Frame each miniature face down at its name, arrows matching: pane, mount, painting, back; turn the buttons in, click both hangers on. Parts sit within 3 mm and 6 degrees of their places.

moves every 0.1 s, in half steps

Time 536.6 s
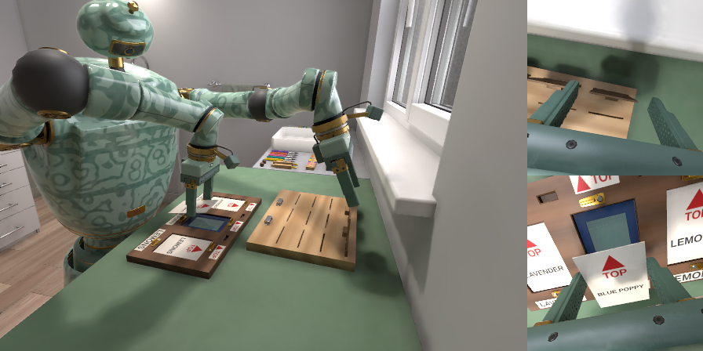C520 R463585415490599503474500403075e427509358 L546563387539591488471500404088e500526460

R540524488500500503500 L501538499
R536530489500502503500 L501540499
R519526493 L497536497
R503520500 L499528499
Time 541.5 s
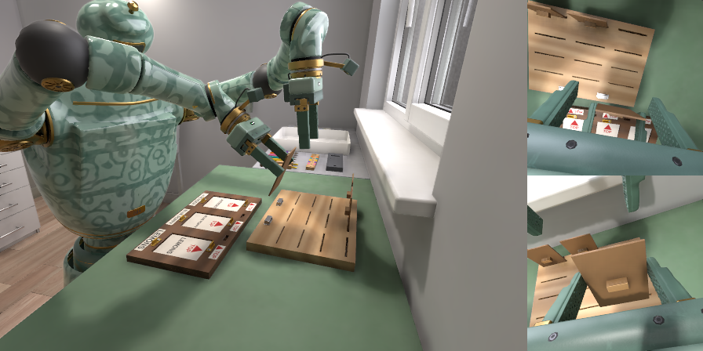C520 R512554402575562475469500405075e426500363 L526540403513599495469500405089e502510470

R414546480512498540500 L590550528493498475500
R396550475516498549500 L597560529493498472500
R389554474515498553500 L594562530491498474500e525572538
R385554476515498556500 L585560527491498476500
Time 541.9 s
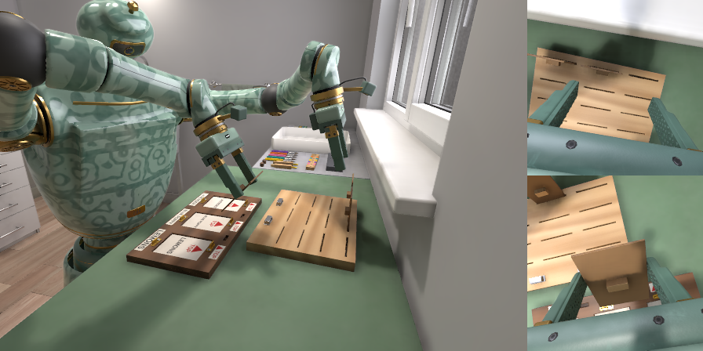C520 R490566396548586485471499404075e418499353 L546553409531594490470500404089e509524479

R385552476515498556500 L568552523494498479500
R385552473518498556500 L538544512
R382550473518498556500 L513536503500500494500
R389544477515498553500 L501520501
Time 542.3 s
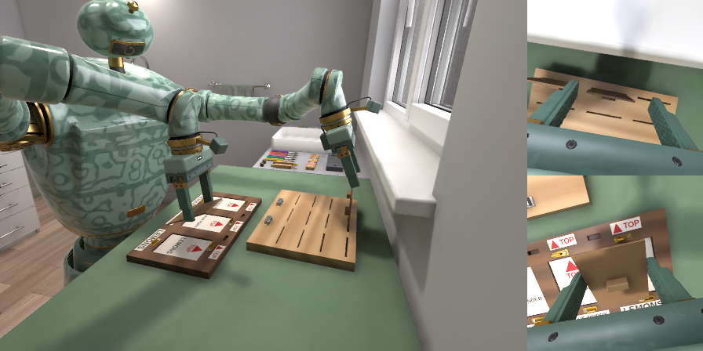C520 R468575391515599495473500404075e410502344 L554562411538592488471500404089e510532483

R402540481513498546500
R434538487509498532500
R464536492505498518500
R487522497
